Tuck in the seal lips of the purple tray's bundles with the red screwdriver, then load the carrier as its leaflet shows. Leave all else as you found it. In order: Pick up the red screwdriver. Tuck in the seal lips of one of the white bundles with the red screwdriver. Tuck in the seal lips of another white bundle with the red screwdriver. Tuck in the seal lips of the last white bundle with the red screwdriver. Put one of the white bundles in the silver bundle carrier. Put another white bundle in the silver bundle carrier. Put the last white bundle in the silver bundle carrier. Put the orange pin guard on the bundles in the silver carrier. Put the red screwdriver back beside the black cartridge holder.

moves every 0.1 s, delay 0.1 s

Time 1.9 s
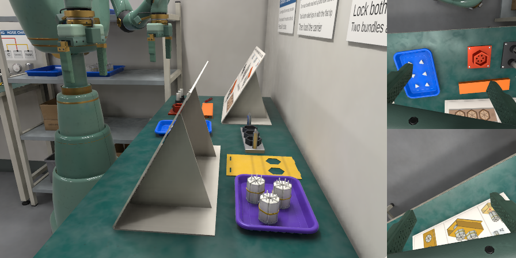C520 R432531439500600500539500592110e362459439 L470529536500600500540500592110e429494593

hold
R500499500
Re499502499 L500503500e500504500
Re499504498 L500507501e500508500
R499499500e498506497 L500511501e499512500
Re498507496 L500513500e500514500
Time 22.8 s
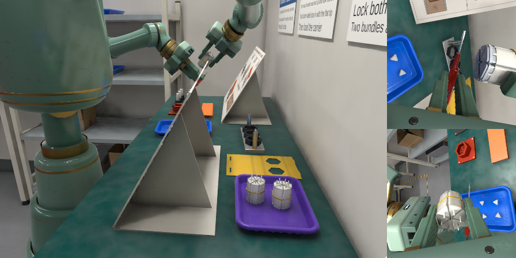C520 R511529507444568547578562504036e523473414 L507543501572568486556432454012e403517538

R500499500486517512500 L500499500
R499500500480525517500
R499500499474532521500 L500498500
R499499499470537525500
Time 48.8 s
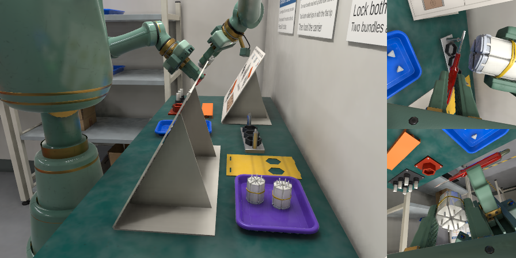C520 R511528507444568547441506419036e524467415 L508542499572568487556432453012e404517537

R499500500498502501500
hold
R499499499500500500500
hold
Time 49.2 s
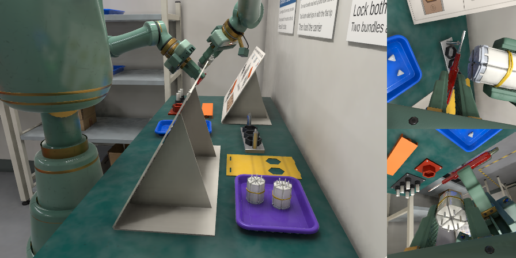C520 R510528507444568546438502422036e524467415 L508542500572568487556432453012e404516539

hold
R500500500
hold
R500500500502498499500
R500499500505494496500 L499500498
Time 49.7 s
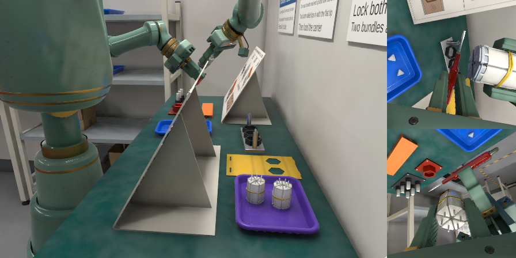C520 R511528507444568547438502422036e524467415 L508542500572568487556432453012e404516539

R500499500511487491500 L498499496
R499499500517479485500 L497499495
R499500499523472480500 L496499493
R500500500528466476500 L496499490e498506493
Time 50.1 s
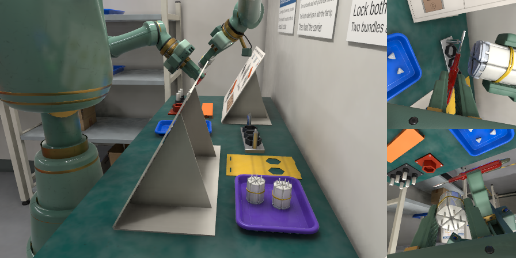C520 R511528507444568547455522413036e524468415 L508542499572568487556432453012e404517538

R500499500531462474500 L495499488e498506491
R499500500533460473500 L494499486e498506491
R500499500533461474500 L493498486
R500500500532462474500 L493498485
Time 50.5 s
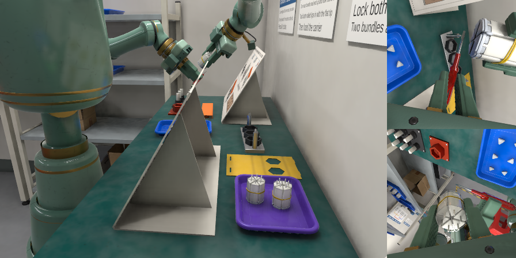C520 R510528507444568547518565426036e523471414 L506542494572568487556432453012e403519535

R500500500532461473500 L493498487
R499499500532460473500 L493496489
R499499500533460473500 L493494493
R499500500533461473500 L493493495
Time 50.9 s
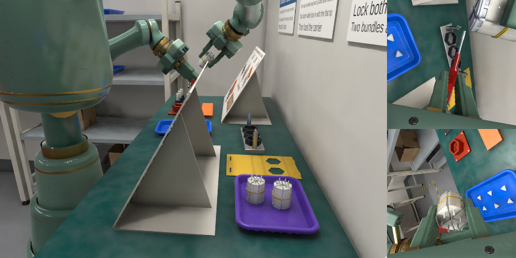C520 R511528507444568546572568487036e523473414 L503541489572568487556432453012e402521532

R500500499531464475500 L494493497
R500499499527467478500 L495493499
R500500500521474482500 L496494501
R499500501514483488500 L498496501
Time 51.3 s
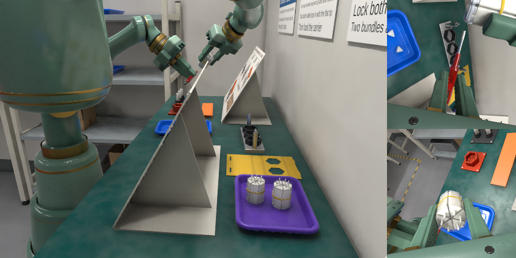C520 R511528506443568547579530553036e522475413 L500538488572568487556432453012e402521532

R499499500508490493500 L499498500
hold
hold
hold
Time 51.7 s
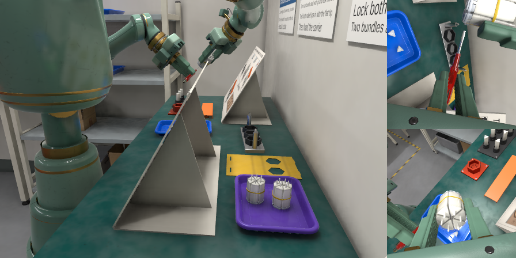C520 R511528507444568546571512569036e522475413 L500537488572568487556432453012e402521532

L500499502
L501498504
L502497506
L503498505
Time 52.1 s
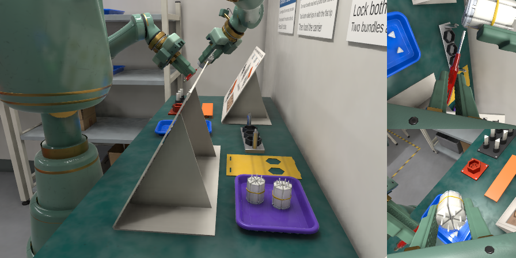C520 R511528507444568546571512569036e522475413 L500536489572568487556432453012e402521532

L502498504
L502498504
hold
hold
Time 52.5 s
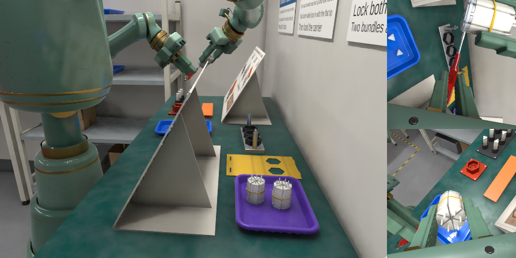C520 R511528507444568547572511569036e522475413 L501536490572568486556432453012e402520534

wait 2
L499500499
R498501498499500501500 L498501496
R498500499496503503500 L496502493
R499499500493508506500 L496502491
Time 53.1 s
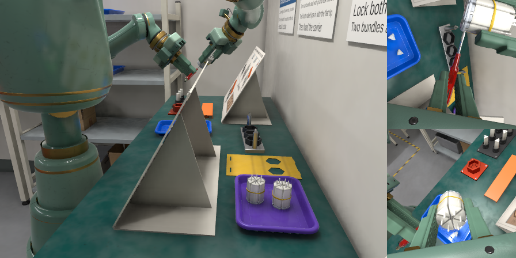C520 R511529507444568547572513568036e522476413 L500536489572568487556432453012e402520533

R500499500486517511500
R500500500479525517500
R500500500474532522500
R499499500470537525500
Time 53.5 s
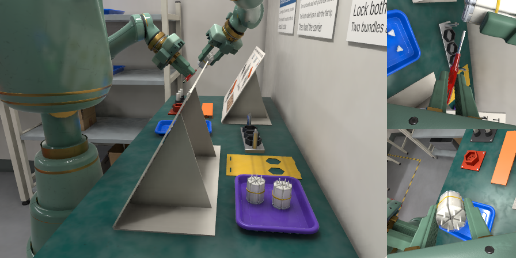C520 R511529507443568546582542539036e522475414 L500537487572568487556432453012e402521532

R500499499469539526500 L500500500
R500500499468539526500e502492501 L500500500
R500500500468539527500 L500500500
R499499501469538526500
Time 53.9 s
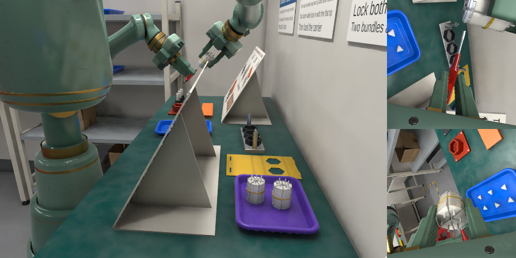C520 R511528507444568547561572467036e523473413 L500537488572568487556432453012e402521532

R499499500472534523500
R500499499475529520500 L500500500
R500500499482521515500
R499500500489514509500
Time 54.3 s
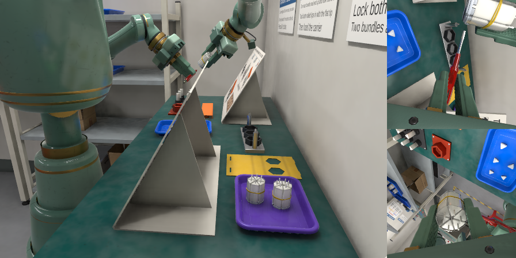C520 R511528507444568546511562422036e523471414 L500537488572568487556432453012e402521532

R499499500495506504500
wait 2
R500500500500500500500 L500500500
hold
L501499502
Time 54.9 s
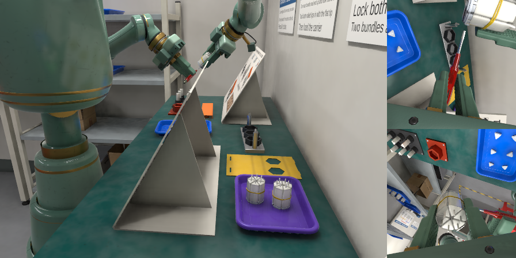C520 R511528507444568546501557418036e523470414 L500537488572568487556432453012e402521532

L501498504
L502498506
L502498505
L502498504
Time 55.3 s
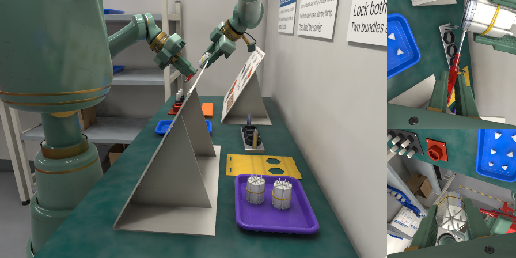C520 R511528507444568547501557418036e523470414 L501537490572568487556432453012e402520533

L502498505
hold
hold
hold
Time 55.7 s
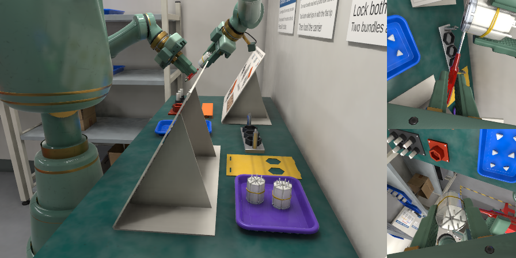C520 R511528507444568547500557418036e523470414 L501536490572568486556432453012e402520534

L500499501
L499500497
R498500498498500501500 L497503493
R499500499496504503500 L499508491
R500499500493509506500 L504512494
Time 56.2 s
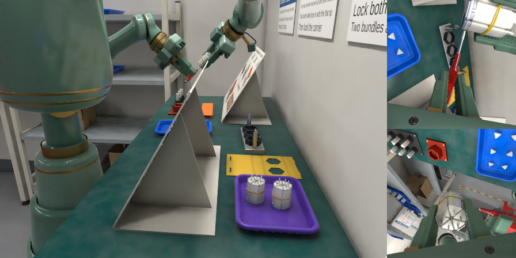C520 R510528507443568546499556417036e523470414 L501537489572568487556432453012e402520533

R500499500486518512500 L508512504
R500500500479525517500 L511508514
R500500500476529520500 L512504523
R500499500477528519500 L512502527
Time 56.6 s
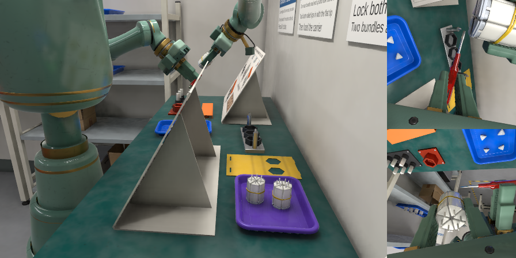C520 R511529507444568547465532412036e524469414 L505542492572568487556432453012e403520533

R500499500482521515500 L509501523
R500499500489513509500 L506500517
R499500500495507504500 L503499509
hold
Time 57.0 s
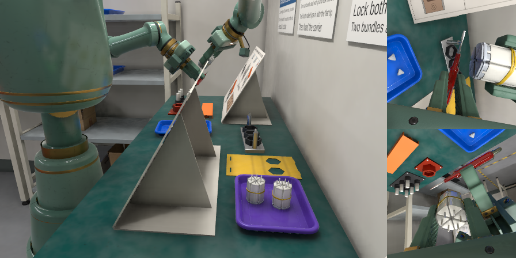C520 R511528507444568547439503421036e524468415 L508542501572568487556432453012e404517539

hold
hold
R503495496
R508490492
R516482486
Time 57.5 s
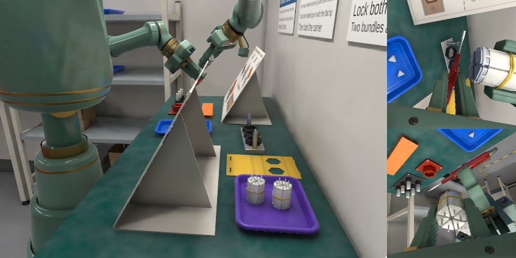C520 R511528506444568547438503422036e524467414 L508542501572568487556432453012e404516539

R524477479499499499500
R535480469498498496500
R541489461497496492500
R538499453497495490500
